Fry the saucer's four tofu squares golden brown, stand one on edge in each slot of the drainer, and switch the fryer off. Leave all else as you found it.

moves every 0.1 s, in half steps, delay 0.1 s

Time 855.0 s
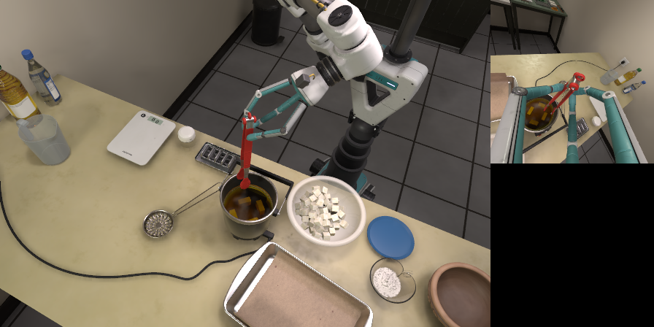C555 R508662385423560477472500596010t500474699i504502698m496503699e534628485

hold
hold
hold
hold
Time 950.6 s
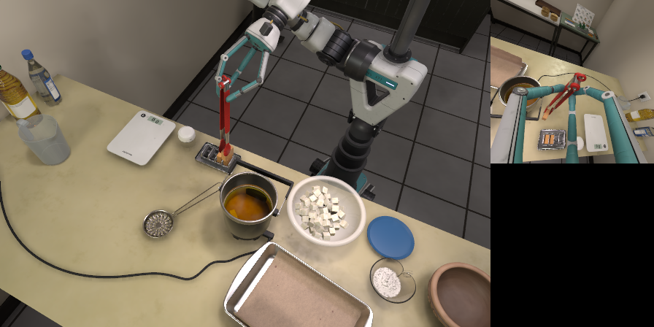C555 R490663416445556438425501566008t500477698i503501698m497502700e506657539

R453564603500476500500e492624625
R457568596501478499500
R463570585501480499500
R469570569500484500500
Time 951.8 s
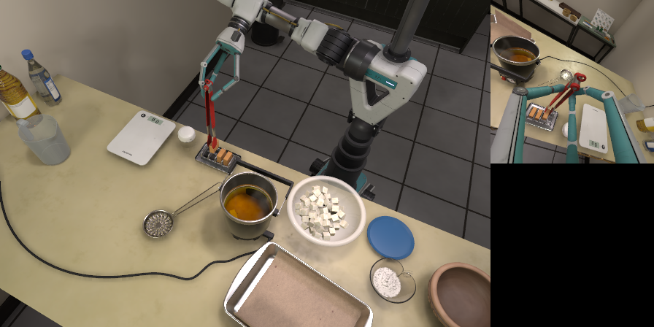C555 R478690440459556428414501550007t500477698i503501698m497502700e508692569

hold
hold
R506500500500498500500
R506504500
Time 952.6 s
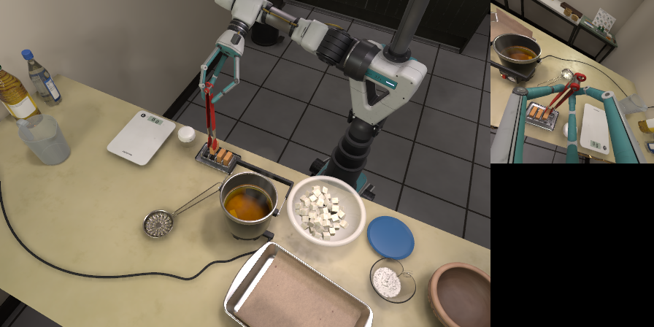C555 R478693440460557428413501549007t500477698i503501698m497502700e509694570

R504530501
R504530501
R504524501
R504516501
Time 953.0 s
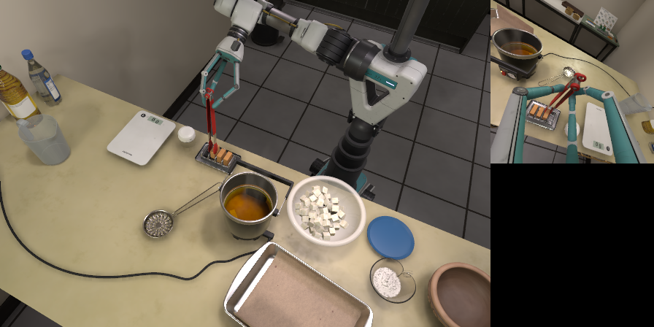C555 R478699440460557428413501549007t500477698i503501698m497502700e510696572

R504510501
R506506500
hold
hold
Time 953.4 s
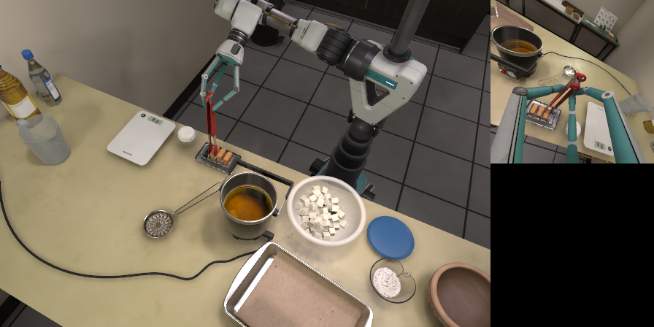C555 R479701440460557428413501549007t500477698i503501698m497502700e510697572

hold
R503498500t500523493i470483483m532482481
Rt500519495i474486487m528484485
Rt500516496i478488489m524486487
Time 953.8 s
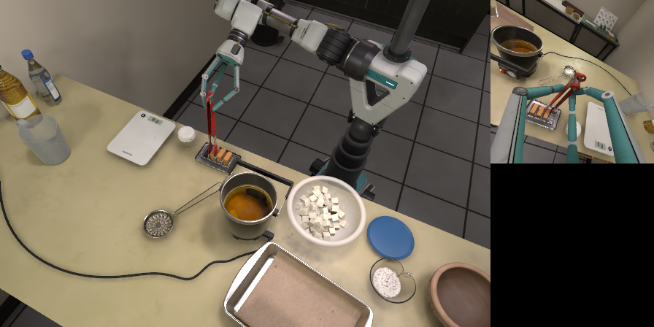C555 R478701440460557428413501549008t500476698i504501698m497502700e510697572

Rt500514496i480489490m522487488
Rt500513497i482490491m520489490
Rt500512497i483491492m519489491
Rm518490491
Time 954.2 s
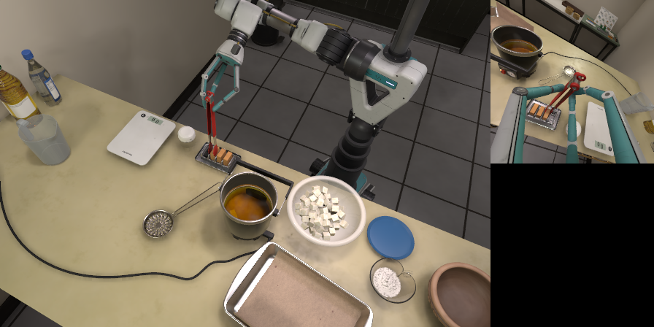C555 R478701440460557428413501549009t500476698i504501699m497502700e510697572

Rt500511497i484492493
R503494500m517490492
R503490500i485492493m517491492
R504480498m516491492
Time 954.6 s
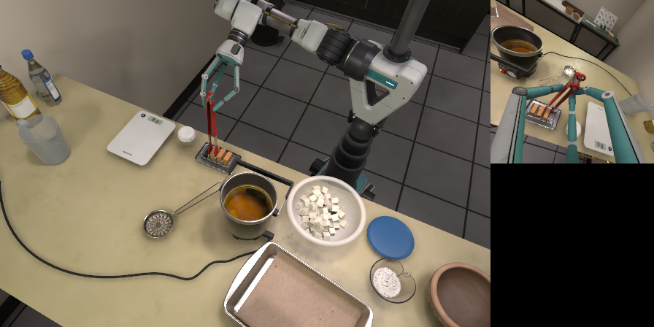C555 R478701440460557428413501549009t500475698i504502699m496502700e510697572

R504468498500498503500t500511498i486492494
R507450493500496503500
R506434487500492500500
R509418473500488500500
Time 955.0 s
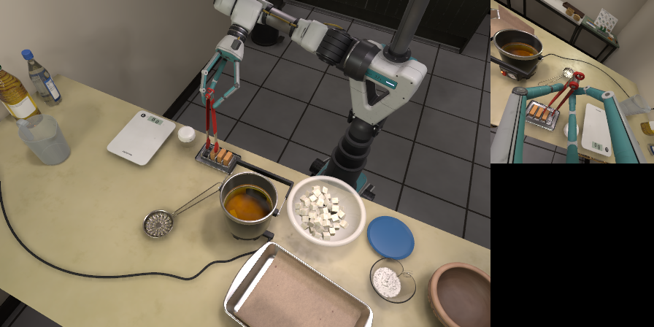C555 R479694439462557427412500547011t500474699i504502699m497502700e508694570

R511404461500482500500e483450463
R513394447499476501500e482436451
R515388436499472501500
R519394425499468501500t500512497
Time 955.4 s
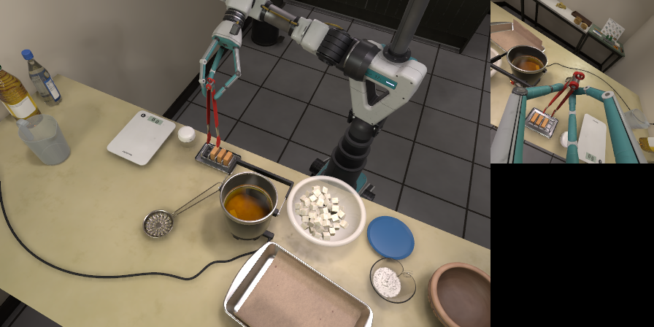C555 R481677431471557423406500535011t500474699i504502699m497502700e505683561

R520406415499466501500
R522424407499466501500
R525442398499466501500
R528462388499466501500
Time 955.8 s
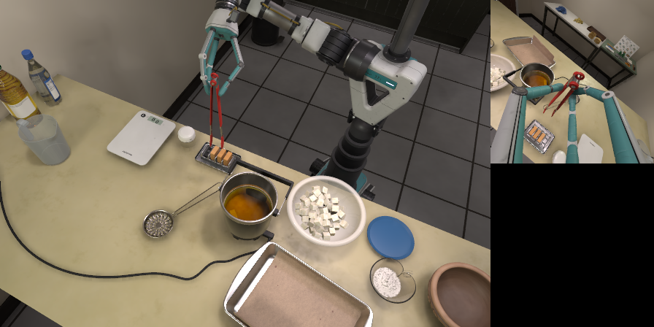C555 R485663415488557419401500515011t500474699i504502699m497502700e502671546

R528478380499464501500e485466403
R531492374497464500500
R530500371497464500500
R532502372497466500500
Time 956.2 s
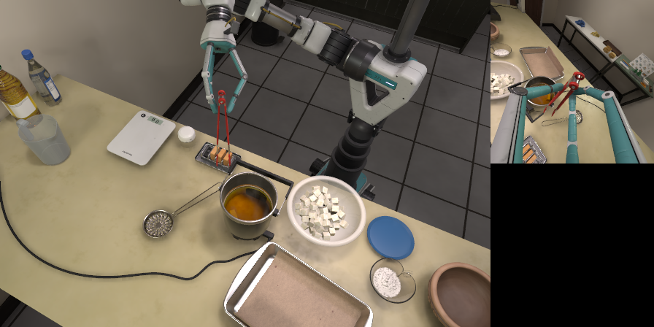C555 R491661393505557418400500493011t500474699i504502699m497502700e499666528

R531504380499468501500
R529502397499472501500
R524502417499476501500
R518500441499484499500
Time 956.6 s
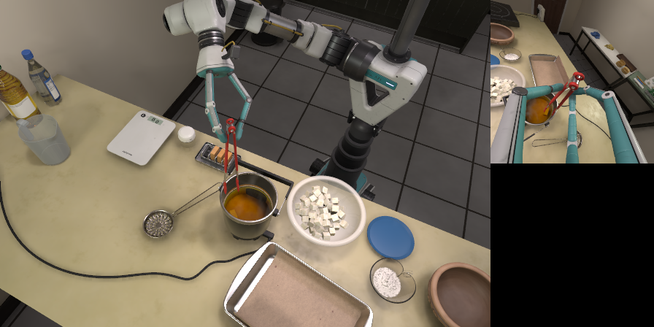C555 R496662374520557420403500476011t500474699i504502699m497502700e499665508

R514498461499490499500
R509498481
R507496493499498501500
hold
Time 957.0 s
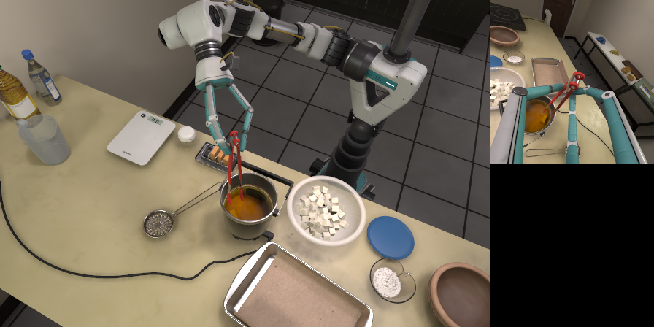C555 R497662369524557421404500471011t500474699i504502699m497502700e500665502

hold
hold
hold
hold
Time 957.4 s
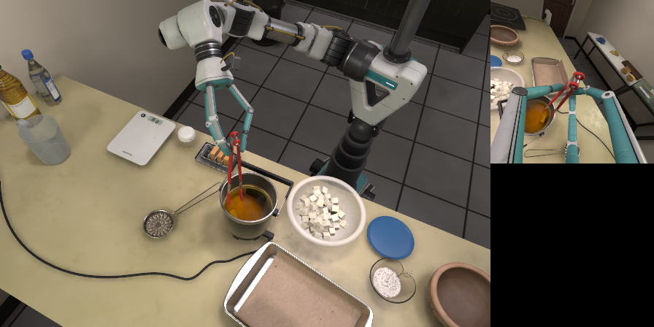C555 R497662369524556421404499471011t500474699i504502699m497502700e500665502

hold
hold
hold
hold
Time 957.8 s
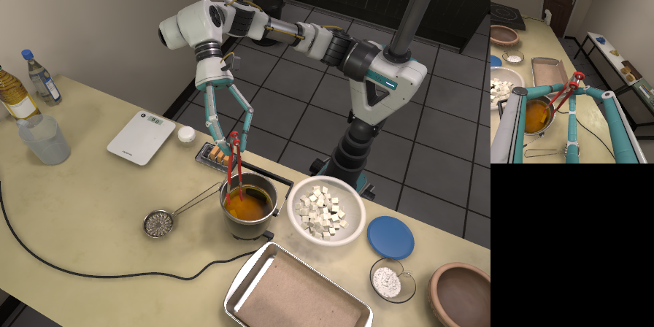C555 R497662369524556421404499471011t500474699i504502699m497502700e500665502

hold
hold
hold
hold
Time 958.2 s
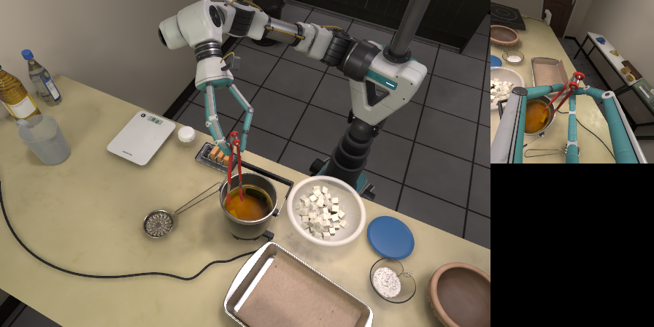C555 R497662369524556421404499471011t500474699i504502699m497502700e500665502

hold
hold
hold
hold
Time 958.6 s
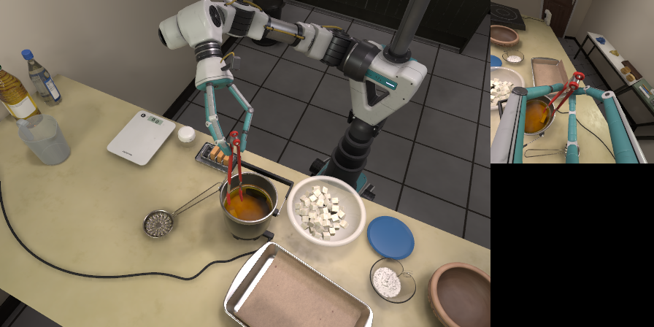C555 R497662369524556421404499471011t500474699i504502699m497502700e500665502

hold
hold
hold
hold
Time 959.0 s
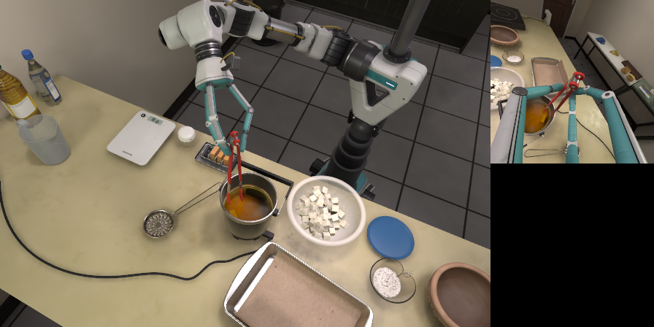C555 R497662369524556421404499471011t500474699i504502699m497502700e500665502

hold
hold
hold
hold
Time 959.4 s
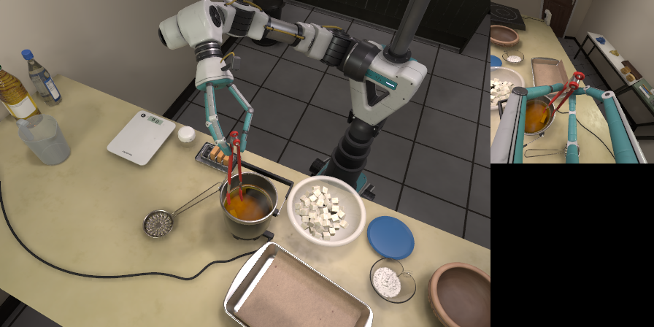C555 R497662369524556421404499471011t500474699i504502699m497502700e500665502

hold
hold
hold
hold
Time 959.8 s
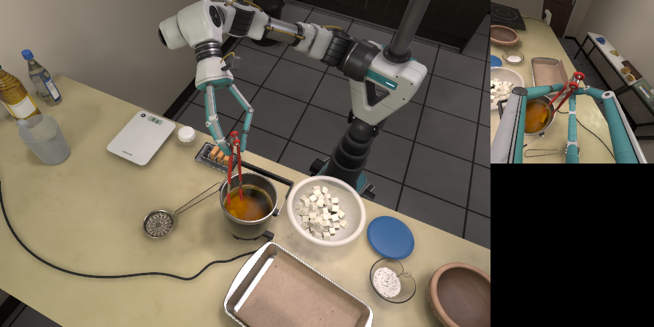C555 R497662369524556421404499471011t500474699i504502699m497502700e500665502

hold
hold
hold
hold
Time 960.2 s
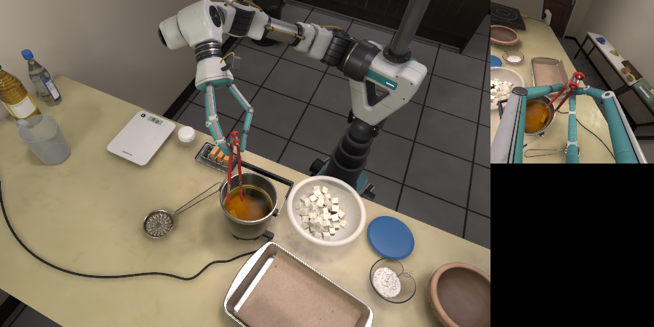C555 R497662369524556421404499471011t500474699i504502699m497502700e500665502

hold
hold
hold
hold
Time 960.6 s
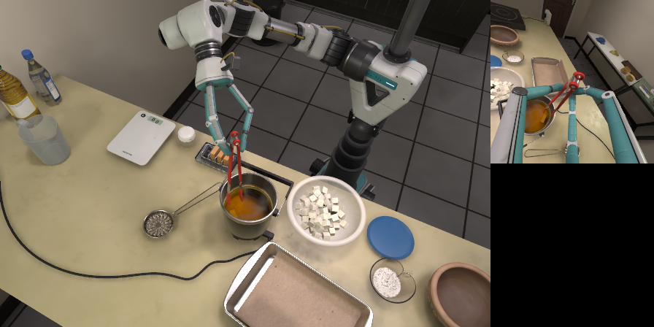C555 R497662369524556421404499471011t500474699i504502699m497502700e500665502

hold
hold
hold
hold
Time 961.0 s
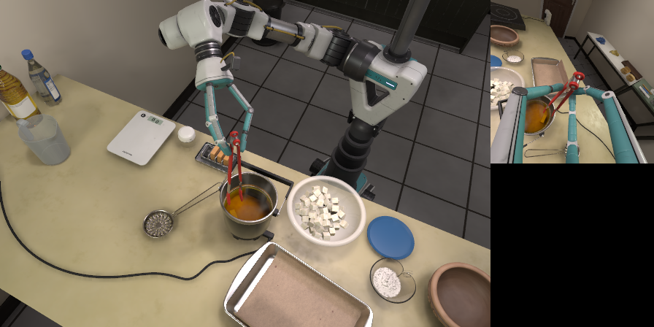C555 R497662369524556421404499471011t500474699i504502699m497502700e500665502

hold
hold
hold
hold
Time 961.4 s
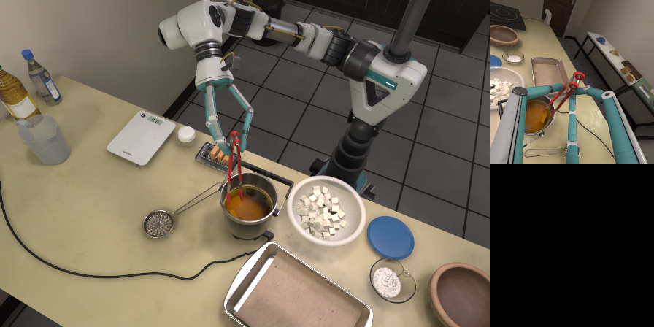C555 R497662369524556421404499471011t500474699i504502699m497502700e500665502

hold
hold
hold
hold
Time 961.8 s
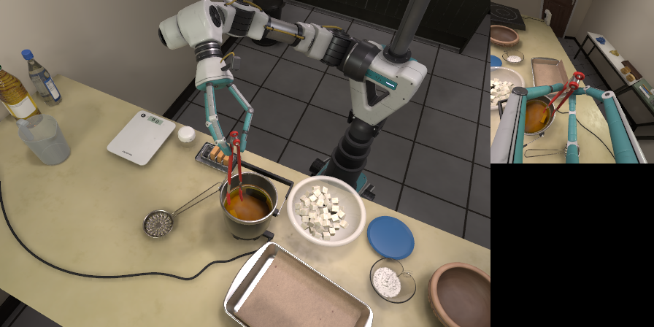C555 R497662369524556421404499471011t500474699i504502699m497502700e500665502

hold
hold
hold
hold
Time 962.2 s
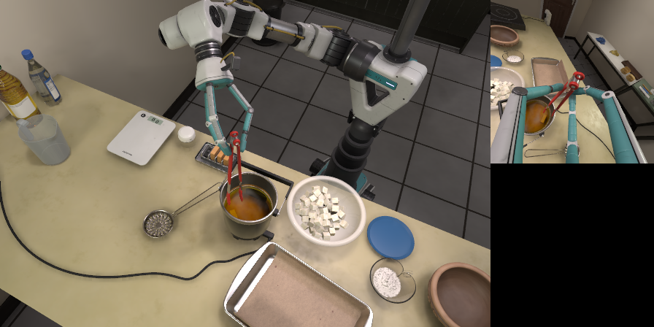C555 R497662369524556421404499471011t500474699i504502699m497502700e500665502

hold
hold
hold
hold
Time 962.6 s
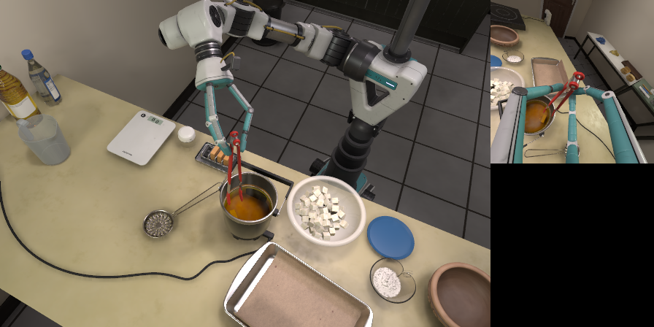C555 R497662369524556421404499471011t500474699i504502699m497502700e500665502

hold
hold
hold
hold
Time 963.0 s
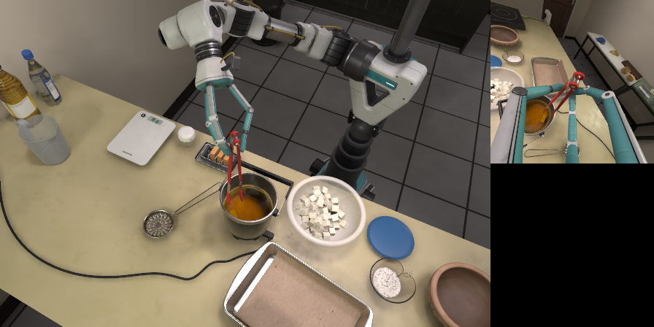C555 R497662369524556421404499471011t500474699i504502699m497502700e500665502

hold
hold
hold
hold
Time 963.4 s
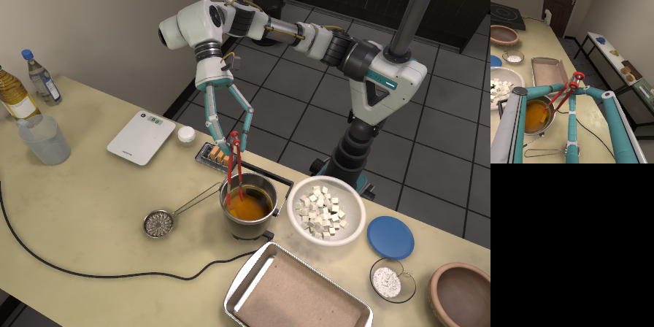C555 R497662369524556421404499471011t500474699i504502699m497502700e500665502

hold
hold
hold
hold
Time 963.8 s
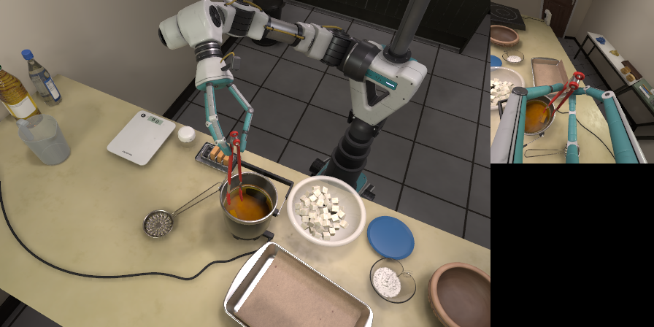C555 R497662369524556421404499471011t500474699i504502699m497502700e500665502

hold
hold
hold
hold
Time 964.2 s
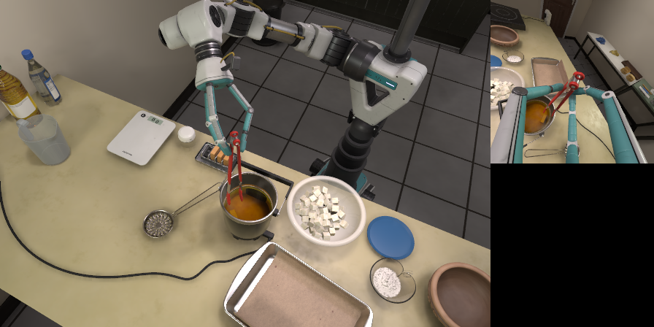C555 R497662369524556421404499471011t500474699i504502699m497502700e500665502

hold
hold
hold
hold
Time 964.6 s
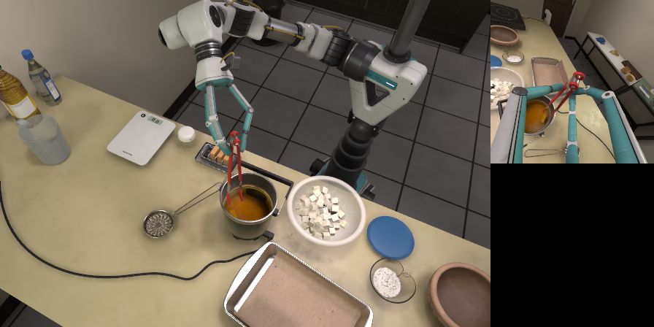C555 R497662369524556421404499471011t500474699i504502699m497502700e500665502

hold
hold
hold
hold
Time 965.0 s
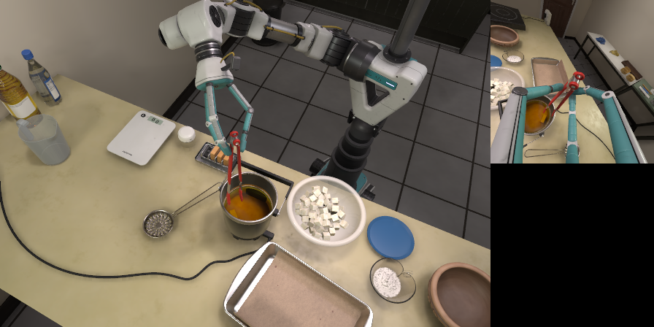C555 R497662369524556421404499471011t500474699i504502699m497502700e500665502

hold
hold
hold
hold
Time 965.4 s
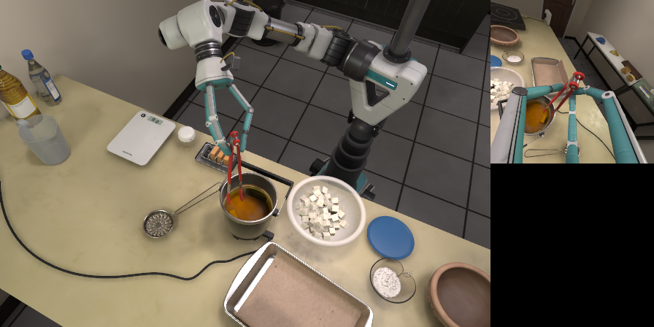C555 R497662369524556421404499471011t500474699i504502699m497502700e500665502

hold
hold
hold
hold
